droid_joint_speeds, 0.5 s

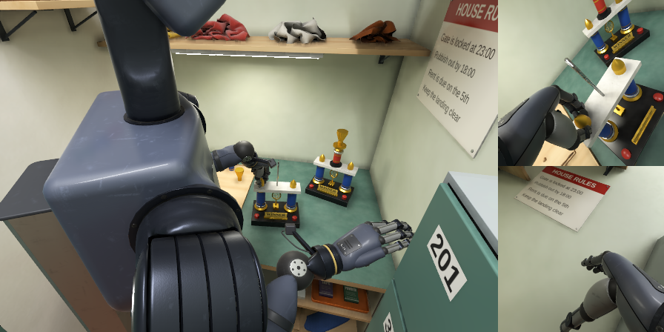R joints -11 13 -38 128 -70 -45 63, 468 -84 1138, 84 -2 -54, 54 -2 84, 96, tips 15 -12 123, 21 106 124, 4 106 125, -13 107 122, -28 104 102. L joints -23 25 16 125 5 -78 43, 361 426 968, -1 0 -100, -75 -66 1, 17, tips 17 -32 123, 23 -63 124, 6 -64 124, -10 -40 62, -21 -39 56. Torso joints 879. Base. Camera 78 -360 1602, 24 80 -55, 96 -29 -1

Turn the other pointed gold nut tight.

[0.00, 0.01, 0.01, 0.00, 0.00, 0.00, 0.01, 0.00, 0.000, 0.000, 0.000, 0.000, 0.000, 0.000, 0.000, 0.000, 0.000, 0.000, 0.000, 0.000, 0.000, 0.000, 0.000, -0.60, 0.99, 0.13, -0.36, 1.82, 1.16, -1.70, 0.98, -0.004, 0.019, 0.010, 0.001, -0.008, 0.005, 0.000, -0.008, 0.005, 0.000, -0.002, -0.008, -0.002, -0.001, -0.005, 0.000, 0.000, 0.000, 0.000]
